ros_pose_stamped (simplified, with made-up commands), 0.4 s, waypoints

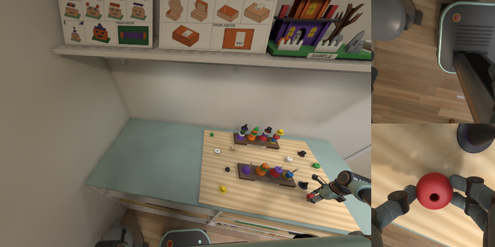R 278 -702 854, 0 0 -100, 39 -92 0, 34, tips 0 -26 145, 12 25 146, -12 26 147. L 124 249 806, 0 0 -100, -1 -100 0, 126, tips 0 75 145, 12 -74 147, -12 -74 147. Base. Camera 132 -7 1614, 70 -4 -71, -5 -100 0
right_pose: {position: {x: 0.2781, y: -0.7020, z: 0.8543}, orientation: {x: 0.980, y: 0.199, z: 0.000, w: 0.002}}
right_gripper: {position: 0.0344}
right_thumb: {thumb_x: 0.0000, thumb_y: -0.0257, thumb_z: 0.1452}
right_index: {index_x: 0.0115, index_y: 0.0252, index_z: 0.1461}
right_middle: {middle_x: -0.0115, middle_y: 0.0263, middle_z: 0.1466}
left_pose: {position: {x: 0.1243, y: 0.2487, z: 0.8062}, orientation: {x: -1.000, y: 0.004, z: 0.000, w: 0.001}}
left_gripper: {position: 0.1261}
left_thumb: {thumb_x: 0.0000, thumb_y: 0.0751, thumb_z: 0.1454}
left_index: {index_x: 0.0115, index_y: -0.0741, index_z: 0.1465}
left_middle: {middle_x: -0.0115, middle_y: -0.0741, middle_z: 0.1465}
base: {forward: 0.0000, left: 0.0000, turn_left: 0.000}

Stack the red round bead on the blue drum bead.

right_pose: {position: {x: 0.3076, y: -0.6861, z: 0.9370}, orientation: {x: 0.964, y: 0.266, z: 0.001, w: 0.000}}
right_gripper: {position: 0.0196}
right_thumb: {thumb_x: 0.0000, thumb_y: -0.0118, thumb_z: 0.1412}
right_index: {index_x: 0.0115, index_y: 0.0152, index_z: 0.1441}
right_middle: {middle_x: -0.0115, middle_y: 0.0133, middle_z: 0.1436}
left_pose: {position: {x: 0.1236, y: 0.2489, z: 0.8062}, orientation: {x: -1.000, y: 0.004, z: 0.000, w: 0.001}}
base: {forward: -0.0002, left: -0.0001, turn_left: 0.000}
